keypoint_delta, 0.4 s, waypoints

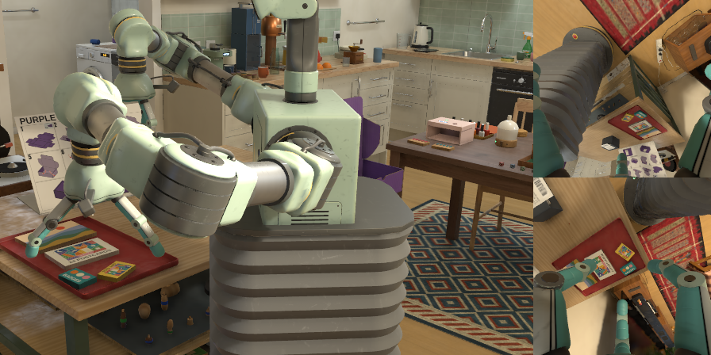R -287 367 1437, 0 100 0, -23 0 -97, 82, tips 0 -49 147, 42 25 147, -42 25 147. L -256 419 978, -2 98 21, -82 11 -57, 142, tips 0 109 127, 95 -55 129, -95 -55 129. Base. Camera 1587, 1 30 95, 100 -3 0

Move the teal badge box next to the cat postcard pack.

R501500501500500505498500496t500500500i500500500m500500500 L501500501499499500499500500t500500500i501500499m500500500 B506506503
